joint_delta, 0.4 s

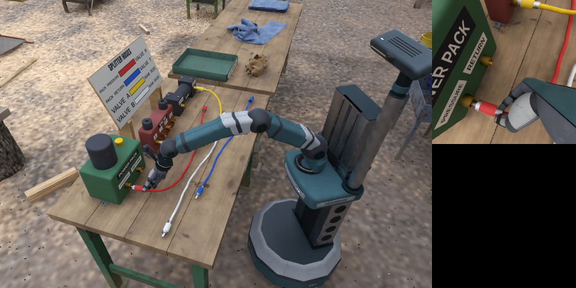R joints 1 49 60 48 139, 810 -8 873, 74 38 -56, -34 -52 -79, 2, tips 13 34 123, 16 57 125, 7 45 64. Torso joints 476. Base. Camera 715 839 1872, -18 -71 -68, -97 24 0

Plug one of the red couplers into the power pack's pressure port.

R497533429556554498t506529487i506471485m500499500 B500500500
